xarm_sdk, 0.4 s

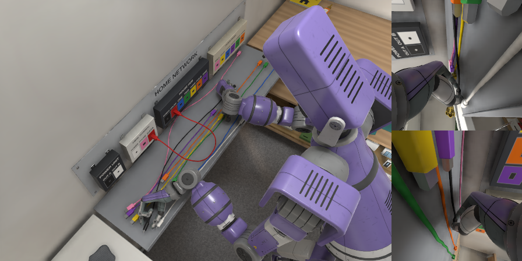R 549 -322 10, -8 -84 -54, 100 -10 1, 0, tips 15 38 123, 16 60 124, 7 44 63, -10 42 56. L 467 374 11, -22 82 -53, -97 -26 0, 12, tips 15 -28 125, 15 -66 126, 7 -44 75, -10 -40 66. Base. Camera 100 543 1077, 35 -45 -82, -82 -58 -3
right.set_servo_cartesian([549.3, -322.3, 10.4, 179.2, 57.5, 83.8])
right.set_gripper_position(0)
right.move_thumb(15.0, 37.6, 122.6)
right.move_index(15.8, 60.5, 124.3)
right.move_middle(6.9, 44.3, 62.9)
right.move_ring(-10.0, 42.4, 56.2)
left.set_servo_cartesian([467.4, 373.7, 10.7, 179.7, 57.8, -75.2])
left.set_gripper_position(106)
left.move_thumb(14.9, -27.9, 124.8)
left.move_index(14.7, -65.9, 125.9)
left.move_middle(6.5, -43.7, 74.5)
left.move_ring(-9.9, -40.2, 66.1)
base.move(0.0, 0.0, 0.0)

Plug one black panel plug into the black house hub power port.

right.set_servo_cartesian([549.2, -314.3, 19.4, 179.5, 57.4, 84.0])
right.move_thumb(16.1, 46.7, 119.5)
right.move_index(17.5, 50.3, 121.4)
right.move_middle(6.9, 44.3, 62.8)
right.move_ring(-10.0, 42.4, 56.1)
left.set_servo_cartesian([468.4, 371.6, 15.7, 179.9, 57.7, -74.9])
left.set_gripper_position(101)
left.move_thumb(19.0, -27.6, 124.1)
left.move_index(14.3, -65.8, 125.9)
left.move_middle(6.1, -43.7, 74.2)
left.move_ring(-9.9, -40.2, 65.7)
base.move(0.1, 0.1, 0.0)
